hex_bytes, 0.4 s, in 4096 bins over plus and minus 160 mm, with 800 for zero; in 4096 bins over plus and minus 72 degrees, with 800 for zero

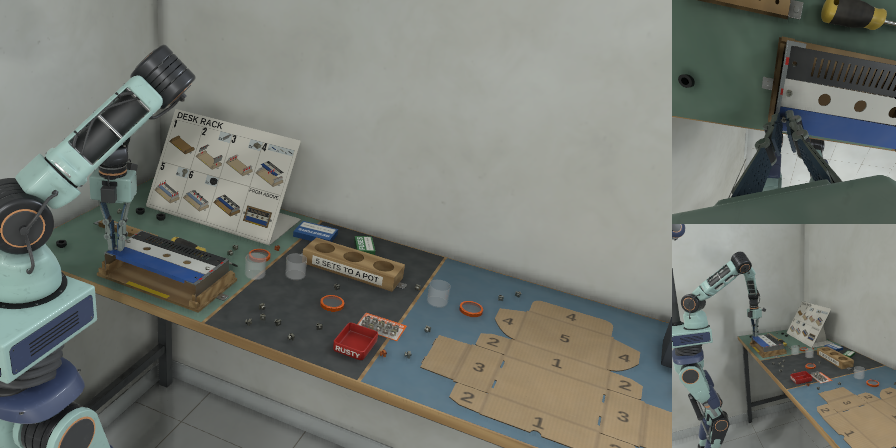R -459 875 1532, -1 100 0, 100 1 0, 9. Base. Camera 962, 4 45 89, 100 -9 0

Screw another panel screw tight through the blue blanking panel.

7FB7FC802807808D41FF1800800800
